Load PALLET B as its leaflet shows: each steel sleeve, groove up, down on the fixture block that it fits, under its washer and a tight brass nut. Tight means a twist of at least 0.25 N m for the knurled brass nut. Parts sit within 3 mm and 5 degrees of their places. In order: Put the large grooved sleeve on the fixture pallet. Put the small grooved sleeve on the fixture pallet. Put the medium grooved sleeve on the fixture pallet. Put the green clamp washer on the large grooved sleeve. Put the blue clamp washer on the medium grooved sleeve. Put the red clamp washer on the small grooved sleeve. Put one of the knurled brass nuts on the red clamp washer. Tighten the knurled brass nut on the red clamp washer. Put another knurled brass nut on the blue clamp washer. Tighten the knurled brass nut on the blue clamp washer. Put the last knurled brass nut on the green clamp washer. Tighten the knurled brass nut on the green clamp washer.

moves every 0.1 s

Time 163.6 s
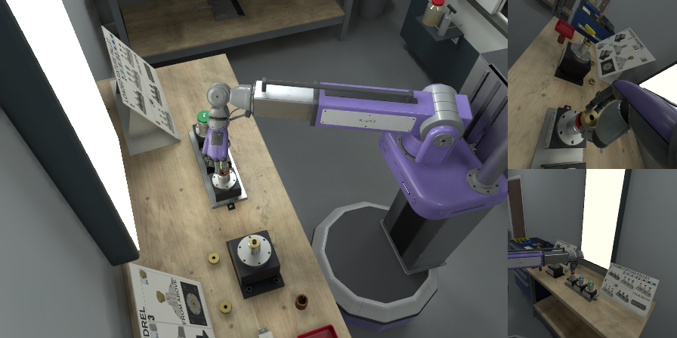C555 R476772442501600500480501402028t515525622i524567623m506569623r492530572l484531562e503721467

R499499500500563501500t501519494i498492498m500491497r500499496l500499496
R499499501500562501500t501516496i499494499m500492498r500499496
R499499501500562501500t501514496i499495499m500493498r500499496l500501498
R500499502501563501500t500513497i499495499r500500496
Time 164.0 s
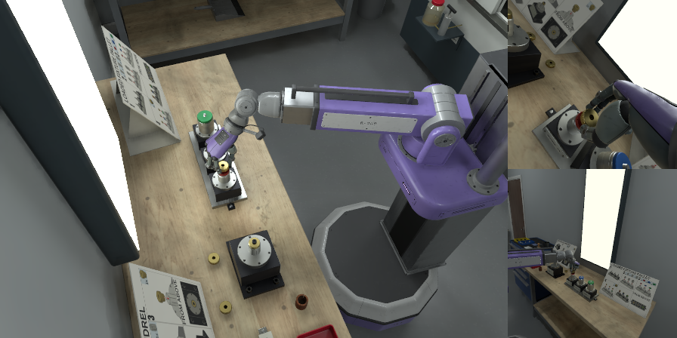C555 R476772441502600499414501449029t515524622i524567623m506569623r492528567l483530558e522721458

R500499502501563501500t500511497i499495499m500494498l500501499
R500499502502562501500i499495499r500500497
R500499502502563501500m500493498r500500497
R500499502502562501500i499494499
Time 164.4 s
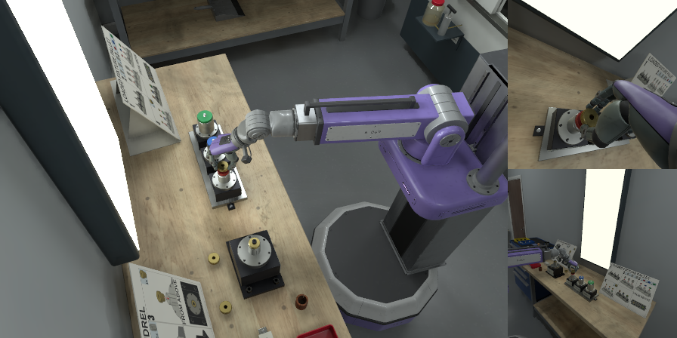C555 R476772442501600499404502529029t515525622i524568623m506570623r492528565l483531557e528721441

R501499503501563501500t500512497i499493499m500492498
R501499503501562500500t500513496m500492497
R501499503501562499500
R501499502501562499500t500507498i499497499m500496499r500500499
